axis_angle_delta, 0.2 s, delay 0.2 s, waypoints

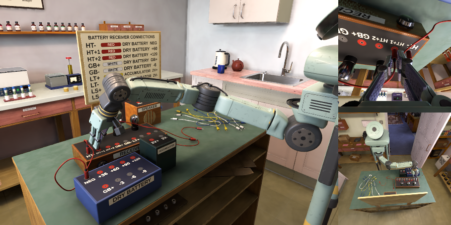R 719 538 110, 49 11 -87, -21 98 0, 10. Base. Camera 26 837 482, 68 -64 -35, -68 -73 1

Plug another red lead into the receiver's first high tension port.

position: 0.2 0.0 -1.3; rotation: -0.20 0.98 -0.01 2.8; gripper: 0.1
base: 0.0 0.0 0.0
